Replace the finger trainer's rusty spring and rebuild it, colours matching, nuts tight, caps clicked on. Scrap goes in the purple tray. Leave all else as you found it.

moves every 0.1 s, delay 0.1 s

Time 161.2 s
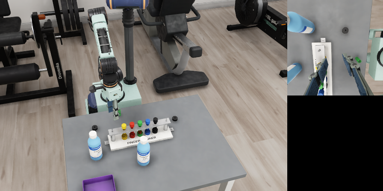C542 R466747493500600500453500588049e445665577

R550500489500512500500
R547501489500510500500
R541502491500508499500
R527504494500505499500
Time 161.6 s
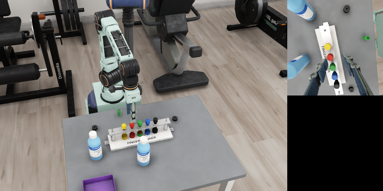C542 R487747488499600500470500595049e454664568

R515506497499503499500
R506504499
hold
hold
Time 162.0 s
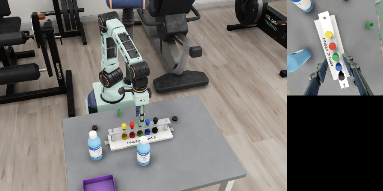C542 R495749486500600500475500597049e458665565

hold
hold
R500504500
R500509500
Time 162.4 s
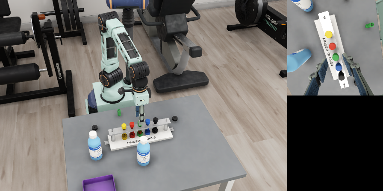C542 R495749486500600499475501597049e458664565

R500515500
R499520501
R500522500
R500522500
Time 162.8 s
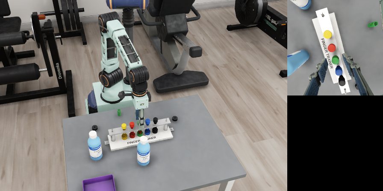C542 R495756486500600500475500597049e459665564

R500517500
R500511500
R500505500
hold
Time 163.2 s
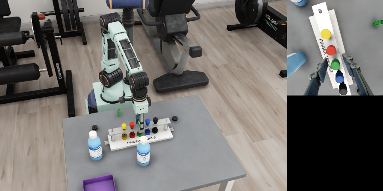C542 R495763486500600500475500597049e461665563

R500500500
R500500500500500500478
hold
hold
hold
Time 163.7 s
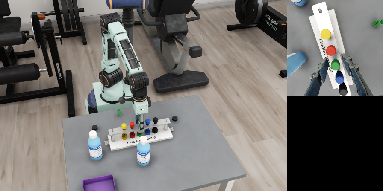C542 R495763486500600500475501597039e461665563

hold
hold
hold
hold
R500495500
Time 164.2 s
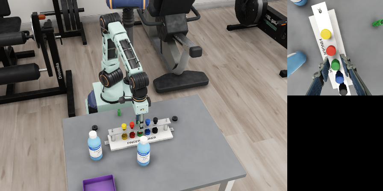C542 R495763486500600500475500597036e461665563

R500488500
R500482500
R500480501
R498480505
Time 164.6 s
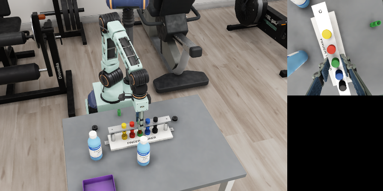C542 R495758486500600500475500597036e460665564

R497482512
R493490526
R490500539
R489512542
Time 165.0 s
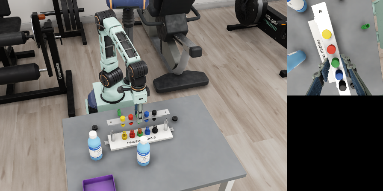C542 R493752494500600499475501597036e454664569

R491523536
R494532524
R497533512
R499527504
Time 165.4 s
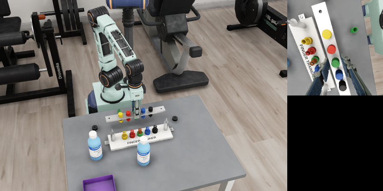C542 R490763508500600499475501597036e444665579

R499517501
R500508500
hold
hold
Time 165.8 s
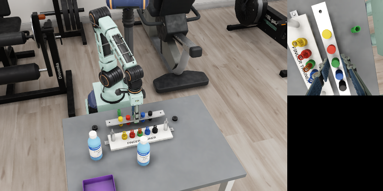C542 R490770508500600500475500597036e446664577

hold
R500500500
R500502500
R499504500
R499505500
R500505500
